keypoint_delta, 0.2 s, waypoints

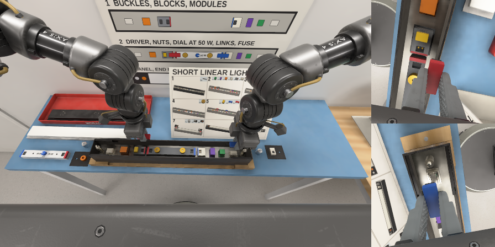R 181 518 248, 0 100 0, -2 0 -100, 17. L -152 518 280, 0 100 0, 2 0 100, 17. Base. Head 0 57. Camera 1499, 0 84 54, 100 0 0

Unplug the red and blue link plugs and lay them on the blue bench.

R554500503500500492500500508 L499500524500500493500500508 B500500500
